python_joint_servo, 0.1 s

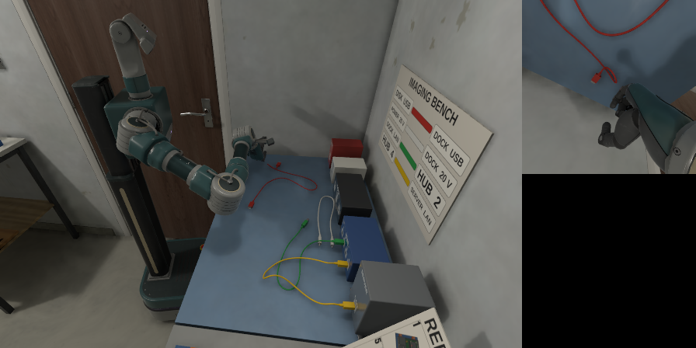R joints 67 34 -81 117 -127 56 23, 502 115 911, 47 86 -18, -4 -18 -98, 18, tips 17 23 106, 17 69 107, 6 43 73, -10 40 66, -22 39 59. Torso joints 637. Base. Camera 385 -920 1509, 7 81 -59, 100 -10 -1
arm.servo_j([1.168, 0.590, -1.406, 2.050, -2.213, 0.982, 0.399])
arm.gripper.move(0.018)
arm.move_thumb(0.017, 0.023, 0.106)
arm.move_index(0.017, 0.069, 0.107)
arm.move_middle(0.006, 0.043, 0.073)
arm.move_ring(-0.010, 0.040, 0.066)
arm.move_little(-0.022, 0.039, 0.059)
torso.move(0.637)
base.move(0.000, 0.000, 0.000)

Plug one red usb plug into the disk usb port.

arm.servo_j([1.140, 0.594, -1.342, 1.985, -2.033, 0.947, 0.449])
arm.move_thumb(0.017, 0.023, 0.107)
arm.move_index(0.017, 0.070, 0.108)
arm.move_middle(0.006, 0.043, 0.074)
arm.move_little(-0.021, 0.039, 0.059)
